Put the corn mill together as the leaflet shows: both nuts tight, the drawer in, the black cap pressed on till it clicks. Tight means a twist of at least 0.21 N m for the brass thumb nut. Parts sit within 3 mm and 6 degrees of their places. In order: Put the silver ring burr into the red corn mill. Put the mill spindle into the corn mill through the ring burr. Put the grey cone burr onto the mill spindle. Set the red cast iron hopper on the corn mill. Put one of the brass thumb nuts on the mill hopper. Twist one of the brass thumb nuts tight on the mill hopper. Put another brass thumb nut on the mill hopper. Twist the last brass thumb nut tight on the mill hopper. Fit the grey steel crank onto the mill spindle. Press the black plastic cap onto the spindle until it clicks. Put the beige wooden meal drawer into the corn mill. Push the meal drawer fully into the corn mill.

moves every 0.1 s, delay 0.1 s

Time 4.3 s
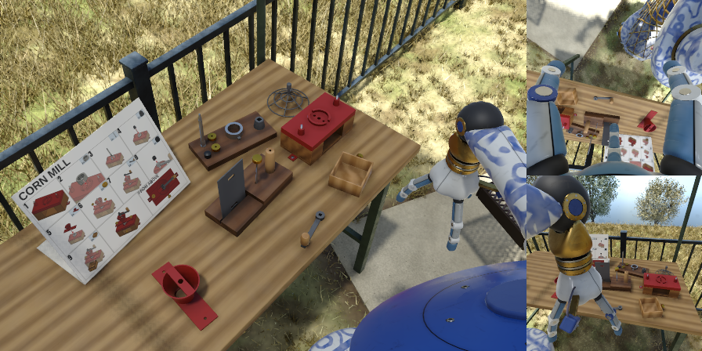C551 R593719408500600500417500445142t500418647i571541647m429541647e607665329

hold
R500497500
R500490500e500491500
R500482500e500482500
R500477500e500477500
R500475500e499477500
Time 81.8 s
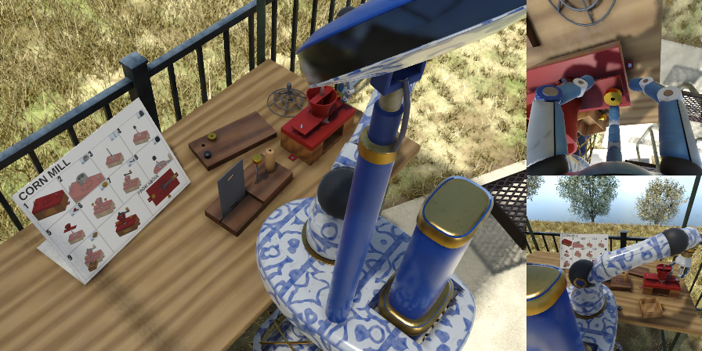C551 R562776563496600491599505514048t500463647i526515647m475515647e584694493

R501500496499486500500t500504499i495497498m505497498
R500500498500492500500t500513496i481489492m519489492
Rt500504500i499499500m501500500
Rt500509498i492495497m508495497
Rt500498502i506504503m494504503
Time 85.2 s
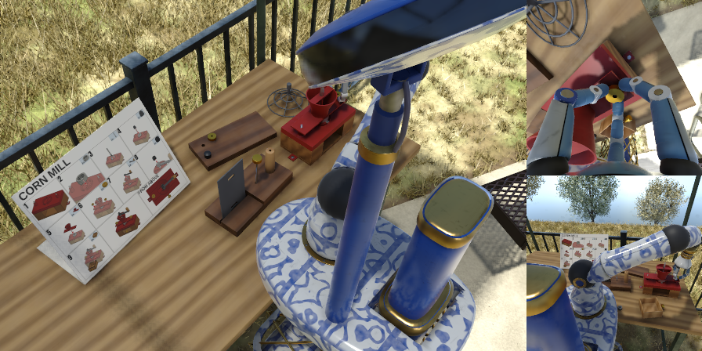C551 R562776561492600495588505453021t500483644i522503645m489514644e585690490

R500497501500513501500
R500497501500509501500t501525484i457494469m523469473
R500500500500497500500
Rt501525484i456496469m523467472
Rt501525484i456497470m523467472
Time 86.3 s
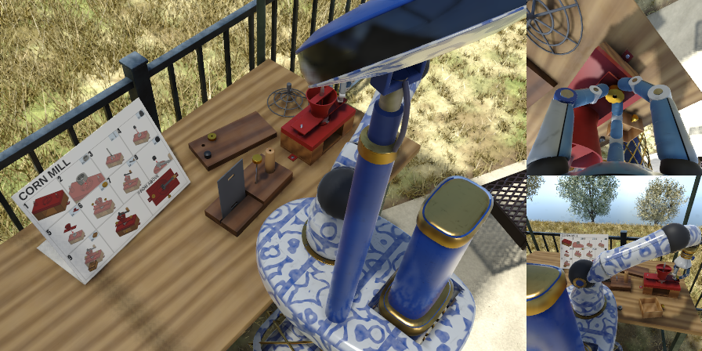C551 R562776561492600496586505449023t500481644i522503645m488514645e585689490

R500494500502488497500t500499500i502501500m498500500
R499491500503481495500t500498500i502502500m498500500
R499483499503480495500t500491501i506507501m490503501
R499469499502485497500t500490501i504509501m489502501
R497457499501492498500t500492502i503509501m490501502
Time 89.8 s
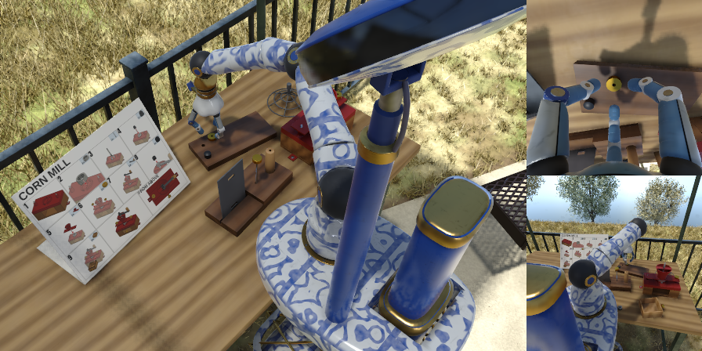C551 R464792539501600499599500515045t500470647i527515646m474515647e527698502

R500514500t500505500i496498500m504497500
R500513500501500501500t500505500i496498500m505498500
R500510500t500505500i496498500m505498500
R501506500t500505500i496498500m505498500
R500503500t500505500i496498500m505497500
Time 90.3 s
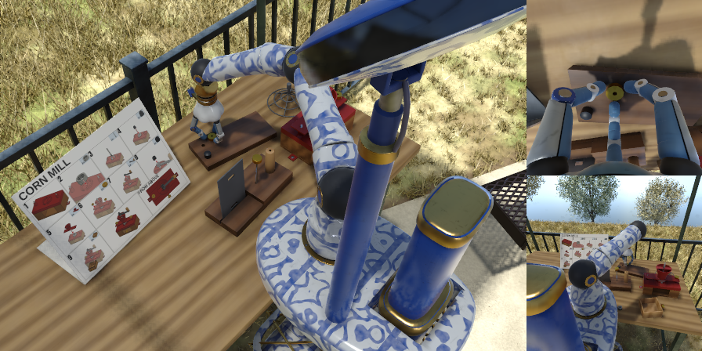C551 R464798539500600500599500515029t500478647i520512646m481512647e527701502

Rt500505500i496498500m504497500
Rt500505500i496498500m505497500
Rt500499500i498499500m500499500
Rt500505497i494496497m507496496
Rt500510495i488493494m513492493
Rt500512495i486492493m515491492
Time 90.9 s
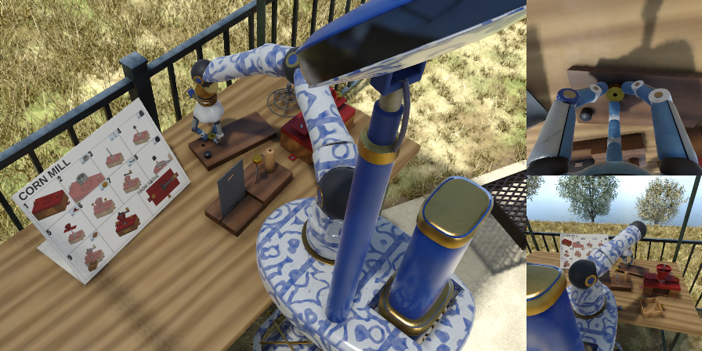C551 R463798539500600500599500515023t500481646i518510647m484509647e527701502

Rt500509496i489494494m512494494
Ri489493494
R500498500
R500492500
R503485500500499500500
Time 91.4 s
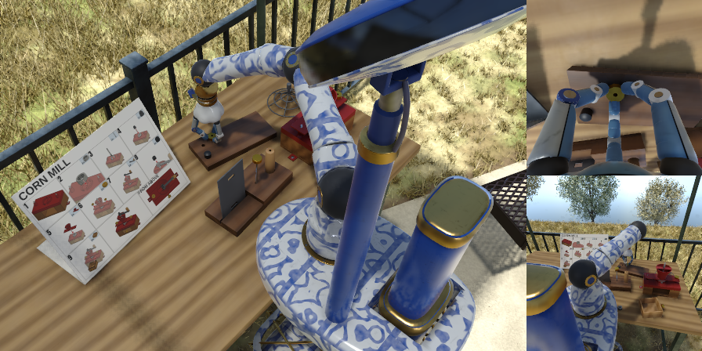C551 R463797539500600500599500515021t500482646i517510646m484509646e527700502

R515478498500495500500
R528474496500489500500
R541474495499485500500t500509496i488493494m512493494
R548478494499482499500t500510495i486492493m513492493
R551480494499481499500t500512495i485491492m515492492
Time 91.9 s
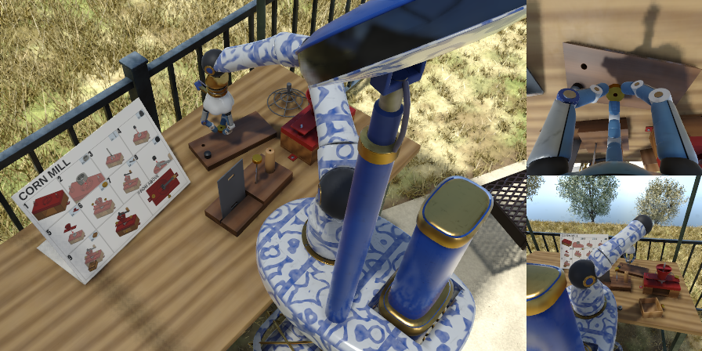C551 R477786537499600500595501531021t500482646i517510646m484509646e543688500

R552480494499480500500t500512494i484491491m516491491
R552480494499480500500
R552479494499480500500
R551480493499481499500
R552480493499480499500
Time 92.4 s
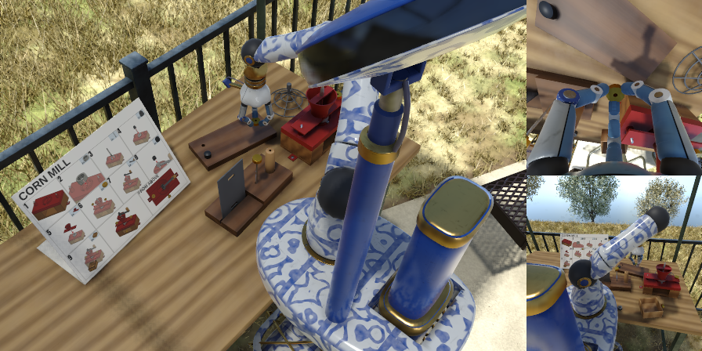C551 R504775533499600501577500563021t500483646i517510646m484509646e567677491

R551480494498480500500
R551481494498481500500
R545488495499483499500
R537497495499486499500e528502484
R521509498499492500500m517492491
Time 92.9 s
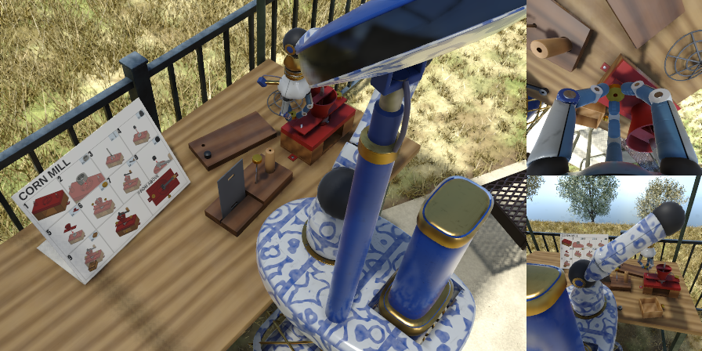C551 R529766530499600500552500585021t500483646i517510646m484509646e586674479

R508516499
R500512500t500510496i487491493m514494493
Rt500508497i488492494m512495494
Ri489493495
Rm511495495
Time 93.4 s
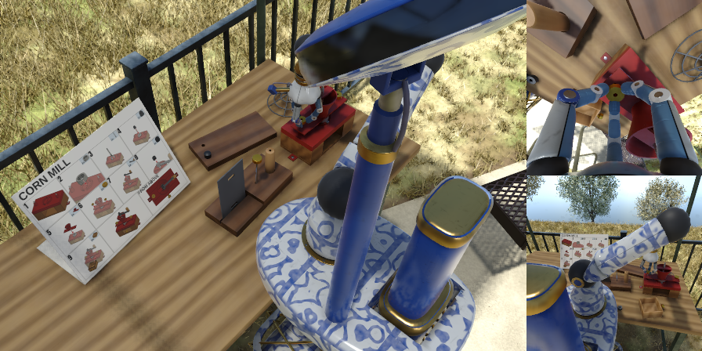C551 R532771529499600500548501588021t500482646i517510646m485509646e588676480

R500500500
R500501500500500499500
R499503499
R499504499501500499500
R500504500
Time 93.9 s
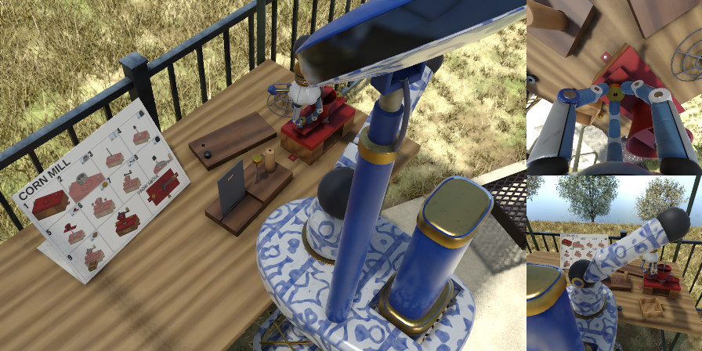C551 R532772529500600500548501588021t500482646i518510646m485510646e587676480

R500503500
R500504500
R500504500
R500499500t500509496i487493493m512494494
R499496500i488494494m511494495
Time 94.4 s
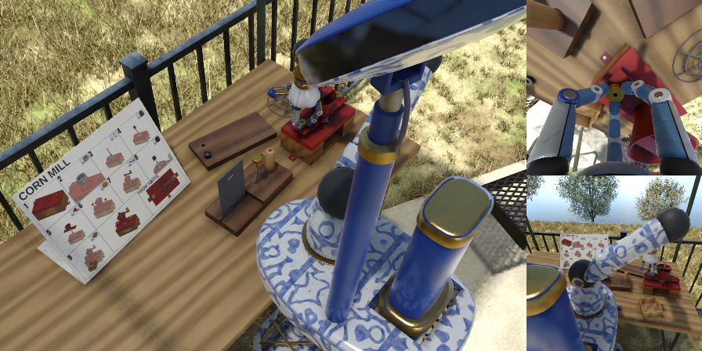C551 R533774529500600500548500588021t500482646i518510646m484510646e587677481

Rt500508496
Rm512494494
hold
hold
R500500500500516500500
